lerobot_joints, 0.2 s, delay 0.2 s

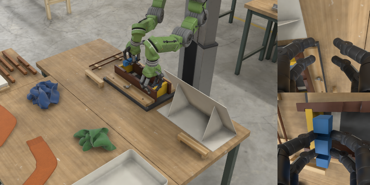R joints -44 -20 57 66 104 146 54, 375 -14 139, 8 -31 -95, -25 91 -32, 20, tips 19 -17 145, 18 18 146, -18 18 146, -18 -17 146. L joints 30 -14 72 54 121 147 -82, 444 406 221, 0 0 -100, 99 11 0, 30, tips 19 23 146, 18 -23 146, -18 -23 147, -18 23 146. Torso joints 826. Base. Camera 1127 1676 1273, -35 -72 -60, -90 43 1
{"right_j1.pos": -43.8, "right_j2.pos": -20.0, "right_j3.pos": 57.4, "right_j4.pos": 65.9, "right_j5.pos": 103.9, "right_j6.pos": 146.0, "right_j7.pos": 54.5, "right_grip.pos": 16, "right_thumb_x.pos": 18.7, "right_thumb_y.pos": -17.5, "right_thumb_z.pos": 145.4, "right_index_x.pos": 18.4, "right_index_y.pos": 18.1, "right_index_z.pos": 145.9, "right_middle_x.pos": -18.4, "right_middle_y.pos": 17.6, "right_middle_z.pos": 146.0, "right_ring_x.pos": -18.4, "right_ring_y.pos": -17.2, "right_ring_z.pos": 145.6, "left_j1.pos": 29.9, "left_j2.pos": -14.1, "left_j3.pos": 72.4, "left_j4.pos": 53.8, "left_j5.pos": 121.1, "left_j6.pos": 146.6, "left_j7.pos": -82.3, "left_grip.pos": 24, "left_thumb_x.pos": 18.8, "left_thumb_y.pos": 23.4, "left_thumb_z.pos": 146.3, "left_index_x.pos": 18.4, "left_index_y.pos": -23.0, "left_index_z.pos": 146.1, "left_middle_x.pos": -18.4, "left_middle_y.pos": -23.1, "left_middle_z.pos": 146.8, "left_ring_x.pos": -18.4, "left_ring_y.pos": 23.2, "left_ring_z.pos": 146.3, "t1.pos": 826.2, "forward.pos": 0.0, "left.pos": 0.0, "turn_left.pos": 0.0}

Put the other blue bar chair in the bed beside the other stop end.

{"right_j1.pos": -43.8, "right_j2.pos": -19.4, "right_j3.pos": 54.5, "right_j4.pos": 67.3, "right_j5.pos": 106.0, "right_j6.pos": 143.5, "right_j7.pos": 56.7, "right_grip.pos": 4, "right_thumb_x.pos": 18.4, "right_thumb_y.pos": -10.6, "right_thumb_z.pos": 142.8, "right_index_x.pos": 18.4, "right_index_y.pos": 5.5, "right_index_z.pos": 141.1, "right_middle_x.pos": -18.4, "right_middle_y.pos": 4.7, "right_middle_z.pos": 141.1, "right_ring_x.pos": -18.4, "right_ring_y.pos": -5.6, "right_ring_z.pos": 141.8, "left_j1.pos": 29.9, "left_j2.pos": -14.0, "left_j3.pos": 72.4, "left_j4.pos": 53.7, "left_j5.pos": 121.1, "left_j6.pos": 146.6, "left_j7.pos": -82.4, "left_grip.pos": 24, "left_thumb_x.pos": 18.8, "left_thumb_y.pos": 23.0, "left_thumb_z.pos": 146.2, "left_index_x.pos": 18.4, "left_index_y.pos": -22.6, "left_index_z.pos": 146.1, "left_middle_x.pos": -18.4, "left_middle_y.pos": -23.0, "left_middle_z.pos": 146.9, "left_ring_x.pos": -18.4, "left_ring_y.pos": 22.8, "left_ring_z.pos": 146.2, "t1.pos": 826.3, "forward.pos": 0.0, "left.pos": 0.0, "turn_left.pos": 0.0}
